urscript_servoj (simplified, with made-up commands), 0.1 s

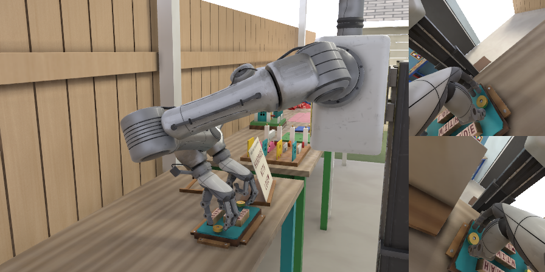R joints 75 39 -109 96 -64 66 56, 379 -110 53, 0 1 -100, -100 0 0, 38, tips 14 23 134, 26 77 135, 7 78 136, -11 44 71. L joints 62 39 -85 117 100 -83 -98, 379 99 54, 1 0 -100, 100 -9 1, 38, tips 14 -24 134, 26 -78 136, 6 -78 135, -11 -43 71. Torso joints 841. Base. Camera -23 1091 543, 40 -89 -21, -91 -41 -1
right: servoj([1.3128, 0.6734, -1.8953, 1.6712, -1.1086, 1.1481, 0.9845])
right: rq_move(162)
right: set_thumb([0.014, 0.023, 0.134])
right: set_index([0.026, 0.077, 0.135])
right: set_middle([0.007, 0.078, 0.136])
right: set_ring([-0.011, 0.044, 0.071])
left: servoj([1.0886, 0.6781, -1.4838, 2.0493, 1.7527, -1.4454, -1.7048])
left: rq_move(162)
left: set_thumb([0.014, -0.024, 0.134])
left: set_index([0.026, -0.078, 0.136])
left: set_middle([0.006, -0.078, 0.135])
left: set_ring([-0.011, -0.043, 0.071])
set_torso([0.841])
set_base([0.000, 0.000, 0.0000])

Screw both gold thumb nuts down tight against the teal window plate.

right: servoj([1.3999, 0.5313, -1.9405, 1.6637, -1.2371, 1.3280, 0.7193])
right: set_ring([-0.011, 0.043, 0.070])
left: servoj([1.0027, 0.8207, -1.4194, 2.1268, 1.7137, -1.1918, -1.3493])
left: rq_move(161)
set_torso([0.839])
set_base([0.000, 0.000, -0.0001])
